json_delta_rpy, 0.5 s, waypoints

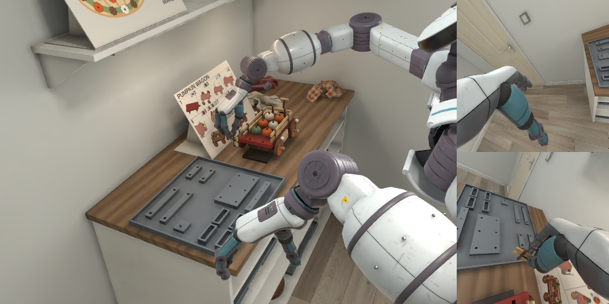R 806 -90 152, 1 0 -100, 53 85 1, 1, tips 21 47 153, 33 69 154, 9 68 154. L 378 538 269, 1 0 -100, -83 -56 -1, 119, tips 21 14 152, 30 -130 154, 6 -130 154. Base. Camera 120 1052 897, 44 -72 -53, -87 -49 -6

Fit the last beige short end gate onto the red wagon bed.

{"right": {"position": {"x": -54.8, "y": -69.1, "z": 17.9}, "rotation": {"roll": 0.2, "pitch": 0.6, "yaw": 31.1}, "grip": 0.00, "thumb": {"thumb_x": 2.0, "thumb_y": 15.9, "thumb_z": -5.8}, "index": {"index_x": -1.5, "index_y": -8.2, "index_z": -3.0}, "middle": {"middle_x": -0.6, "middle_y": -7.8, "middle_z": -3.6}}, "left": {"position": {"x": 0.3, "y": 0.3, "z": 0.1}, "rotation": {"roll": 0.1, "pitch": 0.0, "yaw": 0.0}}}
